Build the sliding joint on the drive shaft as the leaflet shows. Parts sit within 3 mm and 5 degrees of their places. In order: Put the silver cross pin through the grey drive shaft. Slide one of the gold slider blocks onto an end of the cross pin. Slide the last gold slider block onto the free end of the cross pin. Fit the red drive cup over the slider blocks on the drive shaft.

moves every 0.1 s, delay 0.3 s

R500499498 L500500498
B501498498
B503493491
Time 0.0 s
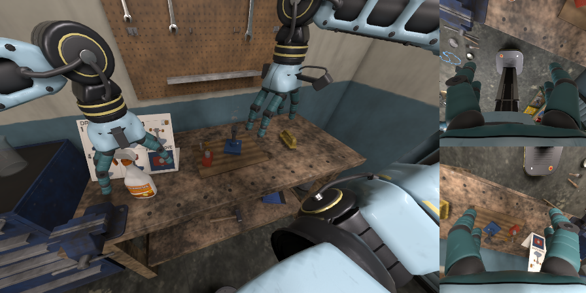C540 R530548333500600500422500437112t519434631i519566631m481566631r481434631e588508285 L450562304500600500578500563112t519566631i519434631m481434631r481566631e410520240 E462540

B505485482
B507477473
B510470464
B512463456
B513457449
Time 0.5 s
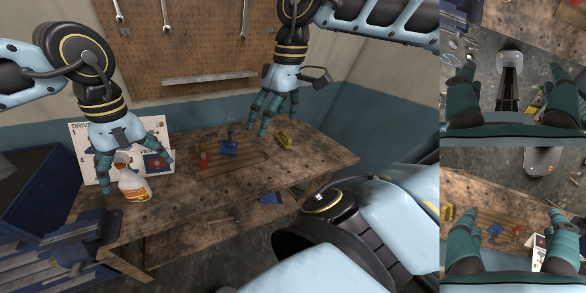C540 R530547333500600500422500437112t519434631i519566631m481566631r481434631e589508287 L450562304501600500578500563112t519566631i519434631m481434631r481566631e411520241 E462540

B514451443
B516447436
B517443431
B517439428
L501499499 B518437426
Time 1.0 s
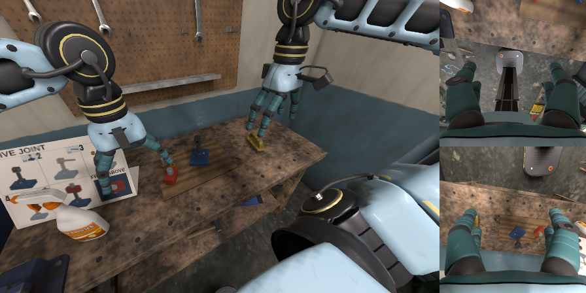C540 R530548333500600500422500437112t519434631i519566631m481566631r481434631e589508285 L450562304500600500578500563112t519566631i519434631m481434631r481566631e411520240 E462540

B518436424
B518436424
B518436425
B518438427
B517441430
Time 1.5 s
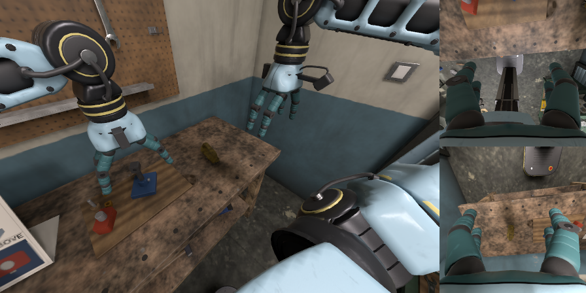C540 R531548333500600500422500437112t519434631i519566631m481566631r481434631e589508284 L450562303500600500578500563112t519566631i519434631m481434631r481566631e410520239 E462540

B516445435
B515449440
B514455446
B512461453
B510467461
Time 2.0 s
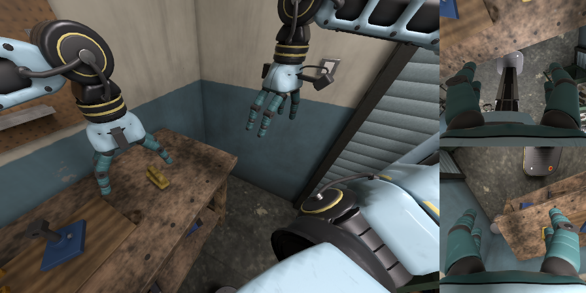C540 R530548332500600499422500437112t519434631i519566631m481566631r481434631e588508284 L450562303500600499578500563112t519566631i519434631m481434631r481566631e409520238 E462540

B508474469
B506482478
B504490487
hold
hold
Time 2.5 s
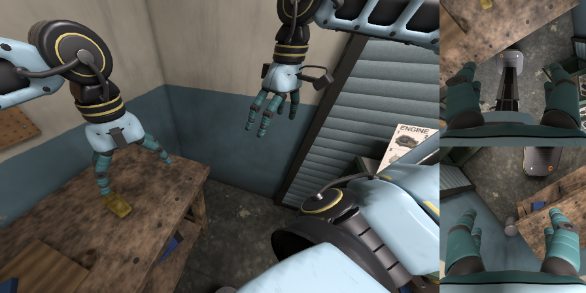C540 R530548332500600499422499437112t519434631i519566631m481566631r481434631e587508284 L449562303500600499578500563112t519566631i519434631m481434631r481566631e408520238 E462540

hold
hold
hold
hold
hold
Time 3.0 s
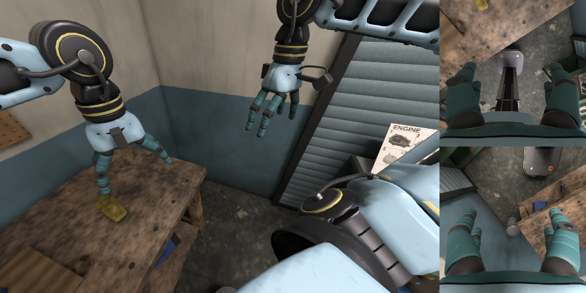C540 R530548333500600500422500437112t519434631i519566631m481566631r481434631e588508286 L450562304500600500578500563112t519566631i519434631m481434631r481566631e410520240 E462540

hold
hold
hold
hold
hold
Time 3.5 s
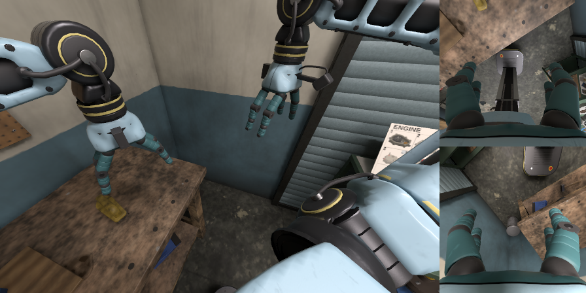C540 R530548333500600500422500437112t519434631i519566631m481566631r481434631e588508285 L450562304500600500578500563112t519566631i519434631m481434631r481566631e410520239 E462540

E504500
E520499
E546499
E577498
E608497
